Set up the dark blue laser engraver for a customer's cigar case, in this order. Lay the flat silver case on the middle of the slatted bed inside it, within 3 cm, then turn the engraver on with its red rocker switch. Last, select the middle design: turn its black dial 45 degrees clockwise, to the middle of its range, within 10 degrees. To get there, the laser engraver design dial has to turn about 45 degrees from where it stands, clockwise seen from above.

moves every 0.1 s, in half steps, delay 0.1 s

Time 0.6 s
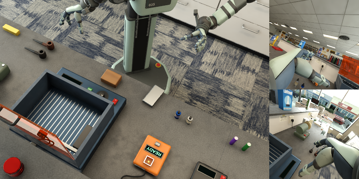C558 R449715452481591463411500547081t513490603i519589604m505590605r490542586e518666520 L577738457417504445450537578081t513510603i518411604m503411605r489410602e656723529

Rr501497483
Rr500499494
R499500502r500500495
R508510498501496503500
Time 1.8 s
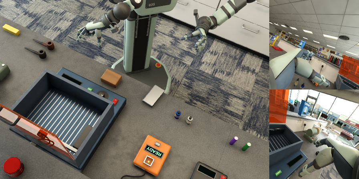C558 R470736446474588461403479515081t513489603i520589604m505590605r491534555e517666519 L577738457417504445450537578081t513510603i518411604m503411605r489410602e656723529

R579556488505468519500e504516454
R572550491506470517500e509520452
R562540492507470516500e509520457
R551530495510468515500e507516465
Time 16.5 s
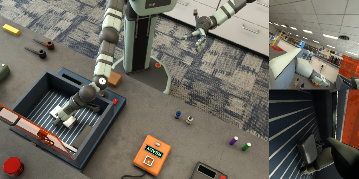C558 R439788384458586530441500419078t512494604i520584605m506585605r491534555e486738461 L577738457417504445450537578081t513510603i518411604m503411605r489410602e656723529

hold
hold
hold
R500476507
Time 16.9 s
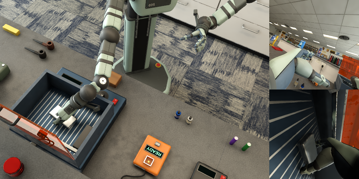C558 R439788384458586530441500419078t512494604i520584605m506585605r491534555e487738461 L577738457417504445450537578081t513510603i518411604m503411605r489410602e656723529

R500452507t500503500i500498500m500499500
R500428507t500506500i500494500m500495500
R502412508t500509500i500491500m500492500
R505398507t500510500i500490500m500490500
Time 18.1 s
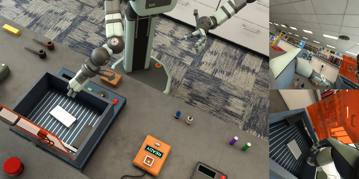C558 R461747396468594509444489418018t512524605i520556605m506554606r491534555e487687478 L577738457417504445450537578081t513510603i518411604m503411605r489410602e656723529

R601500550469492482500t500502499i500498499m500497499
R600502551469492482500t501512496i499494498m499493497r500500499
R598506550469494482500t500502500i500499500m500499500r500500501
R589522542469494482500t501504499i500498500m500498499r500500499
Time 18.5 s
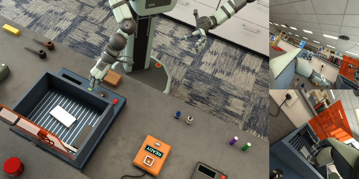C558 R483748405481597484446476419006t513531603i519550604m505549604r491534555e484676489 L577738457417504445450537578081t513510603i518411604m503411605r489410602e656723529

R574548532470494485500t501509497i500495499m500496498r500500498
R548570514472494484500t500497501i500501501m500502501r500500501
R517586498472494484500r500500501
R495590488472496484500
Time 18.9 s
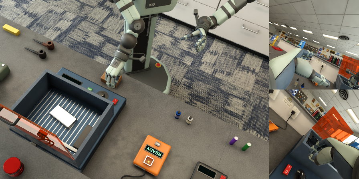C558 R495761408493592462446465423008t513530603i520551605m505550605r491534555e486680485 L577738457417504445450537578081t513510603i518411604m503411605r489410602e656723529

R486588485474496485500e492564442
R485576486475496488500
R487558490480496491500
R492534493487496495500
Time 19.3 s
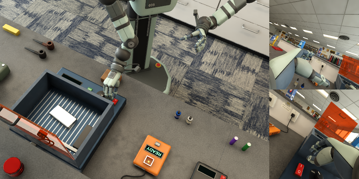C558 R492779404504584446445457429012t513527604i520552606m505552605r491534555e485692474 L577738457417504445450537578081t513510603i518411604m503411605r489410602e656723529

R498514499495498497500
hold
hold
hold
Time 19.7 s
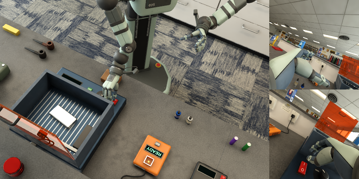C558 R492780404505583445445456429012t513527604i520552606m505552605r491534555e484694473 L577738457417504445450537578081t513510603i518411604m503411605r489410602e656723529

hold
hold
R498498499
R498498496
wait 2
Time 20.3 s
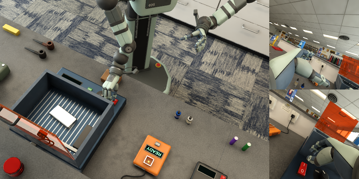C558 R492780403505583445445456429012t513527604i520552606m505552605r491534555e484694473 L577738457417504445450537578081t513510603i518411604m503411605r489410602e656723529

hold
R499502502
R498504503
R498506503
R498508503
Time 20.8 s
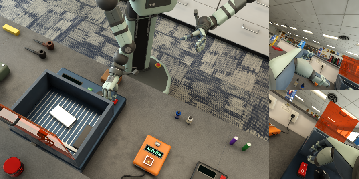C558 R492781403505583445445456429012t513527604i520552606m505552605r491534555e484695473 L577738457417504445450537578081t513510603i518411604m503411605r489410602e656723529

R499508502
R499508502
R498508503
R498508503
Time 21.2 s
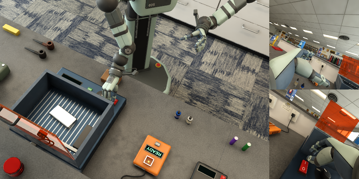C558 R492783403505583445445456429012t513527604i520552606m505552605r491534555e485696472 L577738457417504445450537578081t513510603i518411604m503411605r489410602e656723529

R498508503
R499508502
R499508502
R499506502
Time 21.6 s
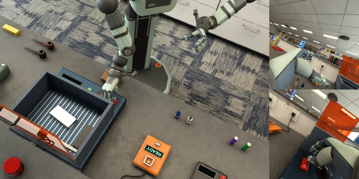C558 R492785403505583445445456429012t513527604i520552606m505552605r491534555e485698471 L577738457417504445450537578081t513510603i518411604m503411605r489410602e656723529

R499510502
R499512502t499498501
R498514499t499496501
R498512499
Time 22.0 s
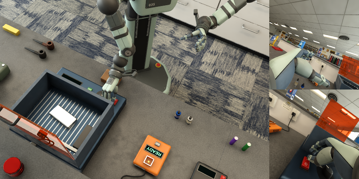C558 R492786403505583445445456429009t514530604i520552606m505552605r491534555e485699470 L577738458417504445450537578081t513510603i518411604m503411605r489410602e656723529

R498512503t498494502
Rt498492502
Rt497490503
Rt496488503
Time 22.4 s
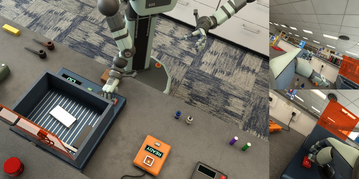C558 R492787403505583444445456429006t514533603i520552606m505552605r491534555e486700470 L577738458417504445450537578081t513510603i518411604m503411605r489410602e656723529

Rt496487503
R499500502502502497500t496486503
R500488504506504490500t495484503
R496470511511506481500t496482502i500503500m500503500
R487454522512508475500t497479501i500506500m500506500
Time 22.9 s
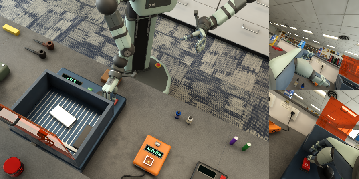C558 R492784403510585448440463429019t511521606i520552606m505552605r491534555e482696473 L577739457417504445450537578081t513510603i518411604m503411605r489410602e656723529

R473456531513510470500t500489499i500509500m500509500
R457476538514510469500t502496499i500510500m500511500
R448494537514508469500t502499499i500510500m500510500
R448504534514508471500
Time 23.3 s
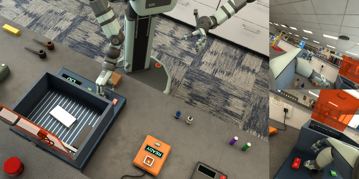C558 R482778412528585456428488431042t512511605i520565606m505566605r491534555e463689484 L577738458417504445450537578081t513510603i518411604m503411605r489410602e656723529

R461516528510506478500t501500500
R479530520504504489500
R491536511502502497500
R498534503
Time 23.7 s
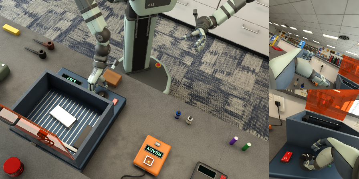C558 R478784415533585459426496433044t512511605i520567606m505567605r491534555e453693487 L577738457417504445450537578081t513510603i518411604m503411605r489410602e656723529

R499524502
R501510503
hold
R500498504
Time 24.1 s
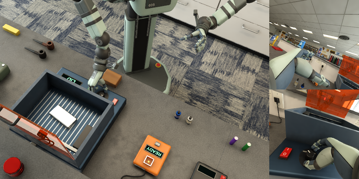C558 R478787415533585459426496433044t513511605i520567606m505567605r491534555e453695485 L577738457417504445450537578081t513510603i518411604m503411605r489410602e656723529

Rt500504500i500496500m500496500
Rt500508500i500493500m500493500
Rt500511500i500490500m500490500
Rt500512500i500489500m500489500
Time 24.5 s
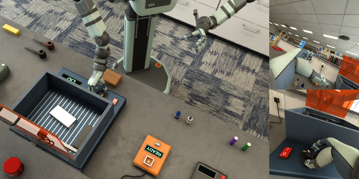C558 R478787415533585459426496433027t513519605i520559606m505559606r491534555e453695485 L577738457417504445450537578081t513510603i518411604m503411605r489410602e656723529

Rt500505500i500494500m500494500
Rt500502499
Rt501513496i499494498m500496498r500500499
Rt502523492i499489496m499491496r500500497
Rt503530488i498485494m499488494
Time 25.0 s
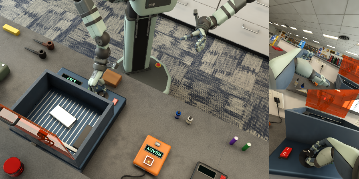C558 R478787415533585459426497433020t512522604i520555605m505554605r491534554e453695485 L577738457417504445450537578081t513510603i518411604m503411605r489410602e656723529

Rt504530487r500500498
Rt504531487i498484494m500487494r500500498
Rt504530488r500500498
Rt504529488r500500498
Rt504527490i497486495m499488495r500500498
Rt504524491i497487496m499490495r500501498
R500498500500506500500t503522492i498488496m499491496r500501498
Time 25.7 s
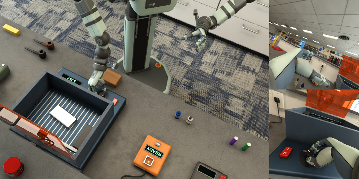C558 R478787415533585459426497433019t512522604i519554605m505553605r491535549e453695485 L577738457417504445450537578081t513510603i518411604m503411605r489410602e656723529

R502498501500516500500t503521493i499489496r500501498
R503498502499526502500i499489497m500492497
R503498502499532502500r500501499
R503498502498536499500
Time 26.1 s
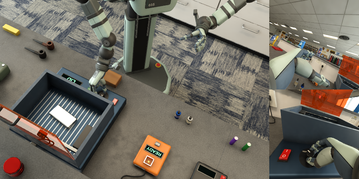C558 R479787415525585454416496446019t510523604i520554606m505554605r491536547e463694480 L577738457417504445450537578081t513510603i518411604m503411605r489410602e656723529

R503498502498538499500t506520494i498489496
R502498501500538500500
R502498501500538500500t508518495m499491496
R502498501499538502500
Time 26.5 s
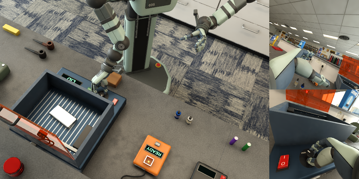C558 R479787415511585449403497475019t510523604i520554605m505554605r491536547e476695474 L577738457417504445450537578081t513510603i518411604m503411605r489410602e656723529

R502498501499538502500t508520494
R503498499497538501500t508522493i498489496m500491496
R503498499498538499500t507523492i498488496e555516486
R503498499498536499500t508524492m500490496
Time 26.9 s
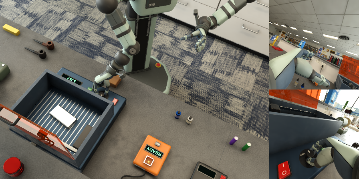C558 R479787415496585447400497503019t511522604i520554605m505554605r491536547e487698471 L577738457417504445450537578081t513510603i518411604m503411605r489410602e656723529

R501498498500530500500i498487496e547514490
R501498498500522500500m499490495
hold
R498498499
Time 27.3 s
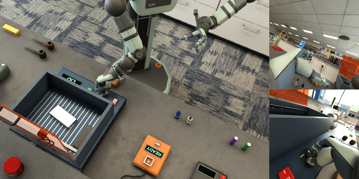C558 R480787415489585448401496515019t511523604i520554606m505554605r491536547e493700470 L577738457417504445450537578081t513510603i518411604m503411605r489410602e656723529

Rt508522493m500490496
hold
R498498499497496501500
R497498498499486502500t508521493i498488495m500491496
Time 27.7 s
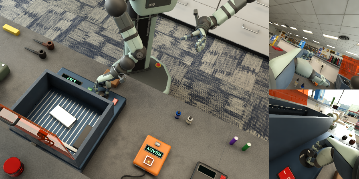C558 R479787415489585448401496514019t511523604i520554606m505554605r491536547e493699470 L577738457417504445450537578081t513510603i518411604m503411605r489410602e656723529

R497498498500484500500t504511497i499494498m500495498
Rt499500500i501500500m500500501
Rt499500500i501500500m500501500
R498498499498498499500t499500500i500501500
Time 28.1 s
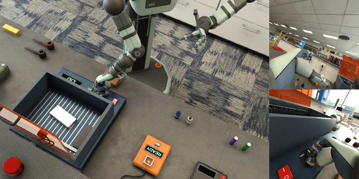C558 R479787415493585448400496507022t511520605i520555606m505554605r491536547e492698470 L577738457417504445450537578081t513510603i518411604m503411605r489410602e656723529

Rm500502500
Rt501500500i499501500m500502500
Rt501496500i500505500m500505500
Rt502492500i500508500m500509500r500499504
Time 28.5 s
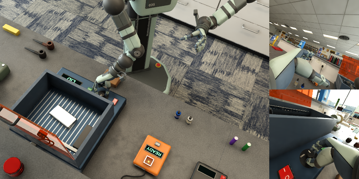C558 R479787415494584447400497506026t511519605i520558606m505557605r491536547e491698470 L577738457417504445450537578081t513510603i518411604m503411605r489410602e656723529

Rt502490499i500510499m500511500
Rt501494500i500507500m500507500r500499504
Ri500504500r500499504
Rr500499504
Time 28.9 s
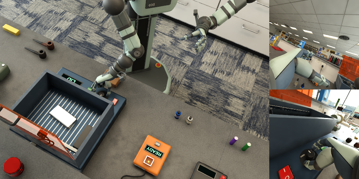C558 R479787415494585447400497506044t513511605i520567606m505567605r492535552e491698470 L577738457417504445450537578081t513510603i518411604m503411605r489410602e656723529

R499488502
R499472502r500500502
R501454505
R505436512e512452530
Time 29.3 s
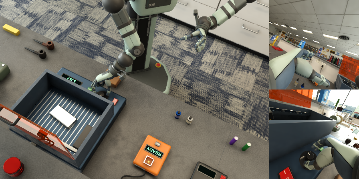C558 R479782415494585447400497506044t512511605i520568606m505567605r492534555e490694473 L577738457417504445450537578081t513510603i518411604m503411605r489410602e656723529

R511426525e520440542
R524422542e517440550
R531424555e525438561
R530430559e525442563
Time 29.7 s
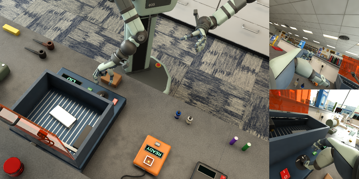C558 R484766423494584447400496506044t513511605i520568606m505567605r492534556e494680484 L577738457417504445450537578081t513510603i518411604m503411605r489410602e656723529

R527440553
R519458539
R510476522
R502490508
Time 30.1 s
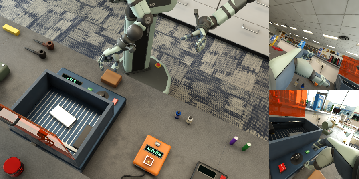C558 R488756432493584447400496507044t513511605i520568606m505567605r492534556e496673493 L577738458417504445450537578081t513510603i518411604m503411605r489410602e656723529

R499498502
hold
hold
hold
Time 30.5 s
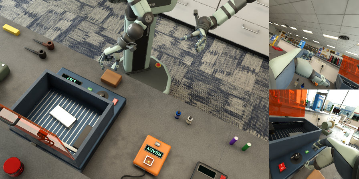C558 R488756432493585447400496507044t513511605i520568606m505567605r492534556e496673494 L577738457417504445450537578081t513510603i518411604m503411605r489410602e656723529

hold
R498500503
hold
hold
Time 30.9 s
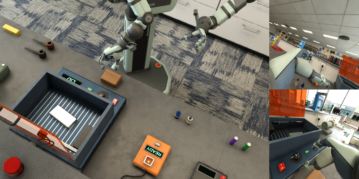C558 R488756432493585447400496507044t513511605i520568606m505567605r492534556e496673494 L577738457417504445450537578081t513510603i518411604m503411605r489410602e656723529

hold
hold
hold
hold
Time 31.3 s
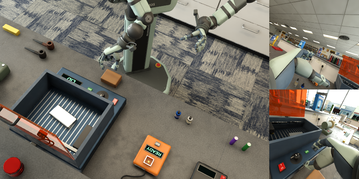C558 R488756432493585447400496507044t513511605i520568606m505567605r492534556e496673494 L577738457417504445450537578081t513510603i518411604m503411605r489410602e656723529

done
